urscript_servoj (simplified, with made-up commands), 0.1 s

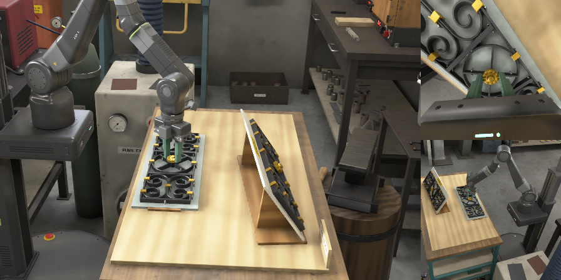R joints 21 45 88 0 47 104, 503 -242 55, 0 0 -100, 81 -58 0, 34. Torso joints 501. Base. Camera 664 -1749 858, -3 90 -44, 100 4 3
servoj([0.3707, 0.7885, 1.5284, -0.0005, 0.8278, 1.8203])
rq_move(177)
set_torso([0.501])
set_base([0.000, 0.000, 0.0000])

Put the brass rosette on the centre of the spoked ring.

servoj([0.3709, 0.7955, 1.5316, -0.0004, 0.8161, 1.8201])
rq_move(206)
